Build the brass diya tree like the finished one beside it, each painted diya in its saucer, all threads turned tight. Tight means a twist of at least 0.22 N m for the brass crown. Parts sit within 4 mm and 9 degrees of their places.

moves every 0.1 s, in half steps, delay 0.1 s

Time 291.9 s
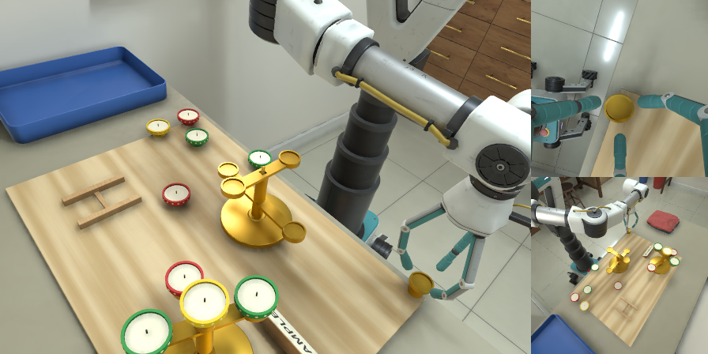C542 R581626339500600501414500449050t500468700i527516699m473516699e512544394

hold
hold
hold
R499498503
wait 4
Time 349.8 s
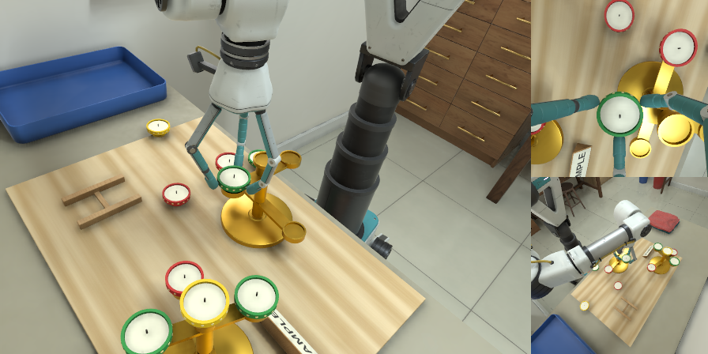C542 R499603363500600500591500541055t500466699i530518699m472516699e456530440

hold
R504494500
R504478500
R501458502
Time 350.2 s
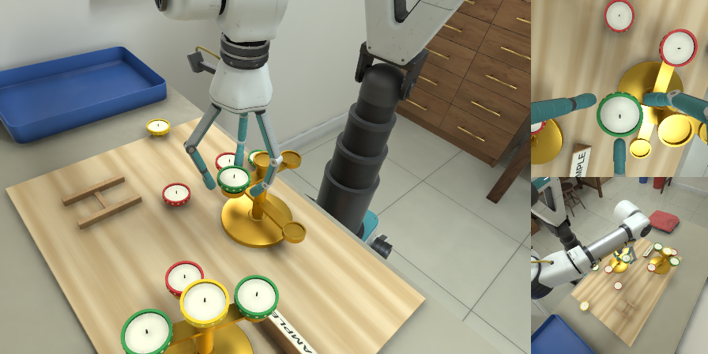C542 R499603363500600500591500541064t500462699i533519699m467519699e456530440

R491434509
R475422521
R449430540
R425454555
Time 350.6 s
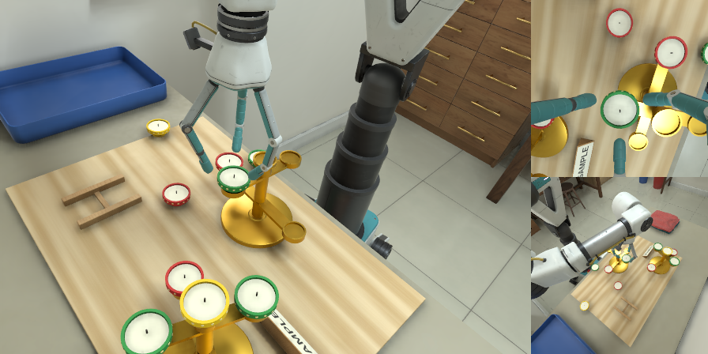C542 R497594364500600500591501541064t500462699i533519699m467519699e455527442

R411494567
R407530567e464512597
R416566562
R427588554
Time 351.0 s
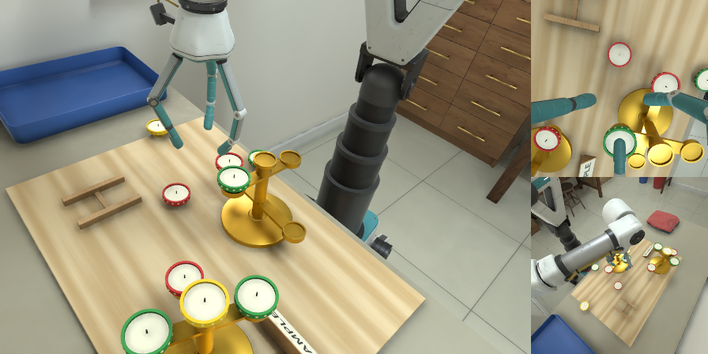C542 R483593374500600499591500541064t500462699i533519699m467519699e450525454

R443608545
R456618536
R469622526
R479618516
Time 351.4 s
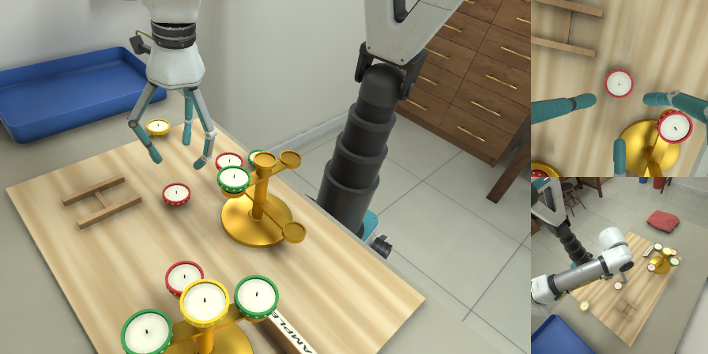C542 R474610381500600500591500541064t500462699i533519699m467519699e447532465

R490600510
R497578506
R499548503
hold
